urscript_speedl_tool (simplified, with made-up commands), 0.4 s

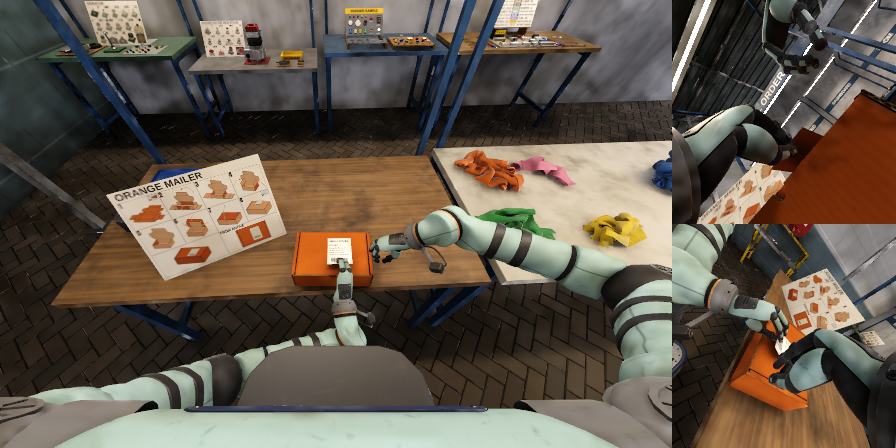R 125 547 306, -8 100 1, -97 -9 23, 6, tips 13 30 105, 18 49 105, 3 49 105. L 14 591 318, -17 39 90, -3 91 -40, 0, tips 13 -35 104, 18 -43 105, 5 -43 105. Base. Head 0 50. Camera 1497, 0 79 62, 100 0 0

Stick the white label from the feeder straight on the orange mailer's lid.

right: speedl(in_tool([0.000, 0.000, 0.000, 0.00, 0.00, 0.00]), a=5)
right: rq_move(234)
right: set_thumb([0.000, 0.000, 0.000])
right: set_index([0.000, 0.000, 0.000])
right: set_middle([0.000, 0.000, 0.000])
left: speedl(in_tool([0.000, 0.003, 0.001, 0.00, 0.00, 0.00]), a=5)
left: rq_move(255)
left: set_thumb([0.000, 0.000, 0.000])
left: set_index([0.000, 0.000, 0.000])
left: set_middle([0.000, 0.000, 0.000])
set_base([0.000, 0.000, 0.000])
set_head([0.00, 0.00])
